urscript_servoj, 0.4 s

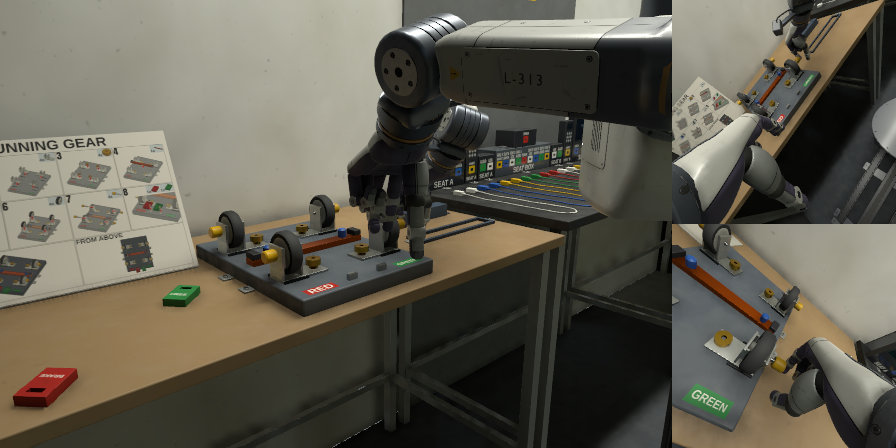R joints 101 26 -113 130 64 -99 144, 422 -114 898, 0 0 -100, 79 -62 0, 18, tips 15 24 124, 14 70 125, 6 44 74, -10 40 66, -21 39 59. L joints 107 89 -101 125 111 -62 -29, 401 293 992, 0 0 -100, -47 88 0, 96, tips 15 12 123, 24 -106 124, 6 -106 125, -10 -40 66, -21 -39 60. Torso joints 652. Base. Camera 328 891 1164, 23 -94 -25, -97 -24 -2
servoj([1.7713, 0.4492, -1.9794, 2.2721, 1.1126, -1.7274, 2.5069]) # right
rq_move(207) # right
set_thumb([0.015, 0.024, 0.124]) # right
set_index([0.014, 0.070, 0.125]) # right
set_middle([0.006, 0.044, 0.074]) # right
set_ring([-0.010, 0.040, 0.066]) # right
set_little([-0.021, 0.039, 0.059]) # right
servoj([1.8701, 1.5504, -1.7593, 2.1776, 1.9404, -1.0826, -0.5143]) # left
rq_move(0) # left
set_thumb([0.015, 0.012, 0.123]) # left
set_index([0.024, -0.106, 0.124]) # left
set_middle([0.006, -0.106, 0.125]) # left
set_ring([-0.010, -0.040, 0.066]) # left
set_little([-0.021, -0.039, 0.060]) # left
set_torso([0.652])
set_base([0.000, 0.000, 0.0000])

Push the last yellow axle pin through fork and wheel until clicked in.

servoj([1.7669, 0.4269, -1.9703, 2.2388, 1.1121, -1.7193, 2.4906]) # right
rq_move(208) # right
set_index([0.016, 0.069, 0.125]) # right
servoj([1.8682, 1.5488, -1.7609, 2.1711, 1.9434, -1.0817, -0.5204]) # left
set_index([0.024, -0.106, 0.125]) # left
set_ring([-0.010, -0.040, 0.065]) # left
set_base([0.000, 0.000, 0.0002])
